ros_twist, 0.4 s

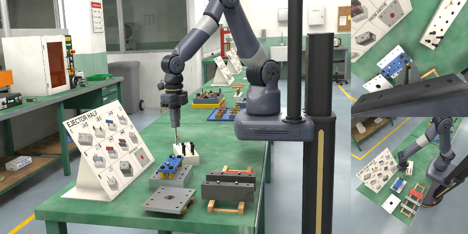R 373 300 194, 0 -1 -100, -39 -92 1, 10. Base. Camera 5 1712 531, 25 -95 -21, -97 -24 -5

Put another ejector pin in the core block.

twist: {linear: {x: -0.034, y: 0.186, z: -0.032}, angular: {x: 0.00, y: 0.00, z: 0.00}}
gripper: {position: 0.000}
cmd_vel: {linear: {x: 0.000, y: 0.000}, angular: {z: 0.000}}
